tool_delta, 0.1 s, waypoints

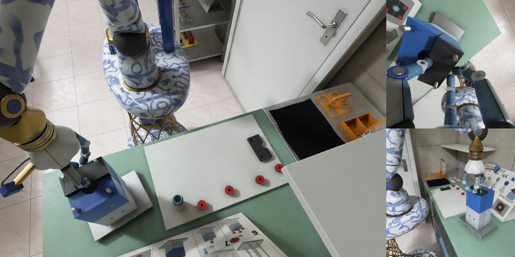R -255 469 164, 0 100 1, -57 0 82, 31, tips 0 -48 146, 8 6 145, -10 6 145. Base. Camera 1535, 2 87 50, 100 -3 0

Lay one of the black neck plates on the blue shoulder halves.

R500500500500501500548t500482500i529516501m471517502 B500500500
